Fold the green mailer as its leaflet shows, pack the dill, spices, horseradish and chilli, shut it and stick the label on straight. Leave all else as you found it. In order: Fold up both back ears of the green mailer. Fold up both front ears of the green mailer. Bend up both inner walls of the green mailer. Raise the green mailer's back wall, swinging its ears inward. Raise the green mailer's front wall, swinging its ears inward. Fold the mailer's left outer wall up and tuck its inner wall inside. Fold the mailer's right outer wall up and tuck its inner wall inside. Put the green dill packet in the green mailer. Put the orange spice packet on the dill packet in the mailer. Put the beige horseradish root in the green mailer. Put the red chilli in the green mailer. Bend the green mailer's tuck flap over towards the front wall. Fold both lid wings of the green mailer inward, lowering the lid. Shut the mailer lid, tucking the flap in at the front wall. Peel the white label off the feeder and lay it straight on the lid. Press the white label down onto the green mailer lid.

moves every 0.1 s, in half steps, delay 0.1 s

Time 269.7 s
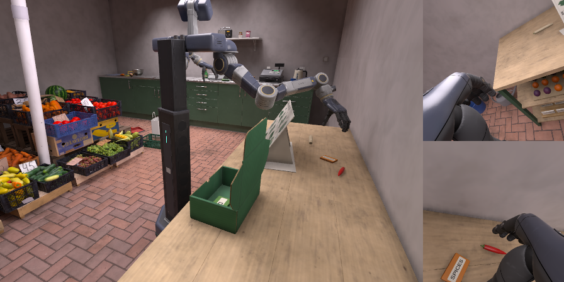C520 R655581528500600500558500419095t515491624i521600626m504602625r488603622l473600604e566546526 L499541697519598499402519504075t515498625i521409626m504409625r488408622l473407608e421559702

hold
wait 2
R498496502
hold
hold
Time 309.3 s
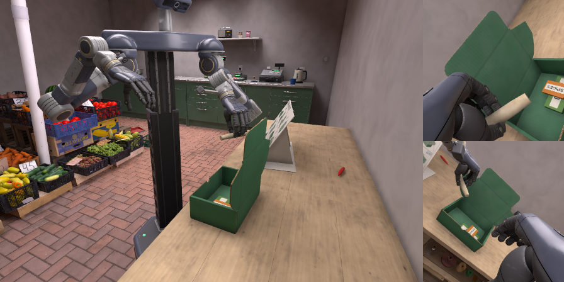C520 R442541447516598494594483470076t515501624i521592626m504592625r488593622l473594607e354548470 L524570457510598483453520586017t515471624i521440626m504439625r488440621l473444609e551566539

L489544449498464500500t500488497m500502499
L487542449498464500500e469494436
L487542449498464500500
L489542447498464500500
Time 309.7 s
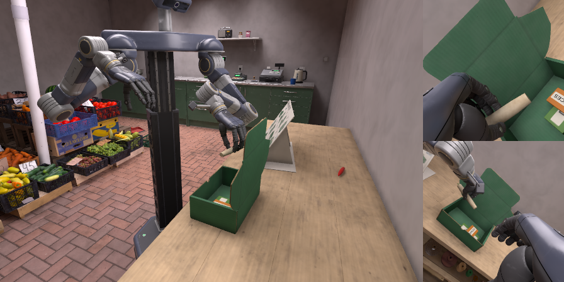C520 R442541447516598494594483470076t515501624i521592626m504592625r488593622l473594607e354548470 L521581444516598486429521567017t515471625i521440626m504439625r488440621l473444609e541566522

L489544447498464500500
L490538454498468500500
L494522475498482500500
hold
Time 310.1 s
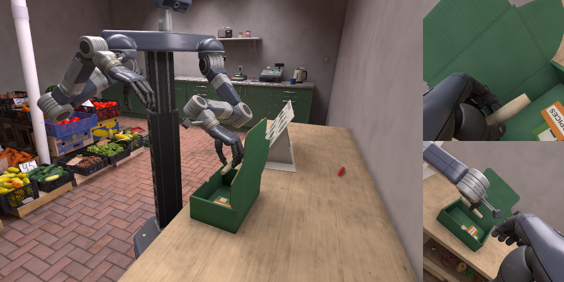C520 R442541447516598494594483470076t515501624i521592626m504592625r488593622l473594607e354548470 L519591433519598490415522547017t515471625i521440626m504439625r488440621l473444609e533564512

L501498504498500500500
hold
L504500503500498500500
L516508499500484500500
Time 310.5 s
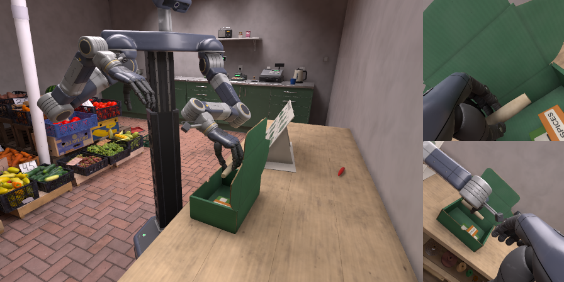C520 R442541447516598494594483470076t515501624i521592626m504592625r488593622l473594607e354548470 L519591433520597489414523546017t515471625i521440626m504439625r488440621l473444609e533564512

L529518497498472498500
L531528497498472498500
L527538499498478498500
L518552499500486498500e490502498
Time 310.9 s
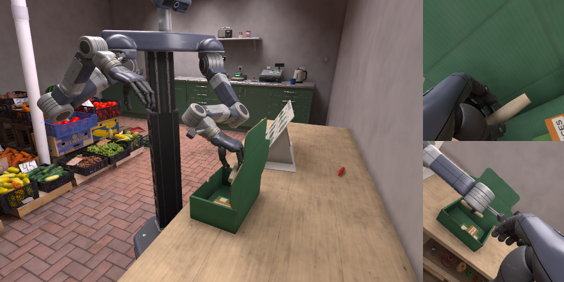C520 R442541447516598494594483470076t515501624i521592626m504592625r488593622l473594607e354548470 L525596432523597492408524530017t515471625i521440626m504439625r488440621l473444609e529564510

L510564500e491506503
L506572499e490512508
L506572499e488512508
L506560499
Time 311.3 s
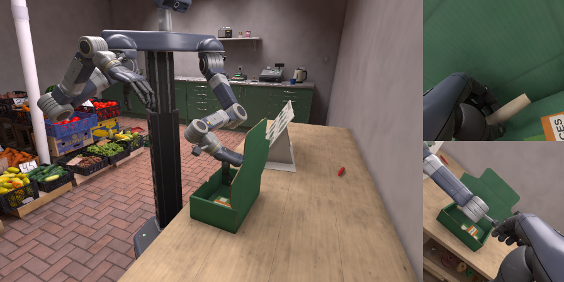C520 R442541447516598494594483470076t515501624i521592626m504592625r488593622l473594607e354548470 L527609431524597494407525526017t515471625i521440626m504439625r488440621l473444609e528565510

L506544501
L506534501
L504526501t500491498i500505499r500501499
L504514501t500497500i500501500m500501500r500501500
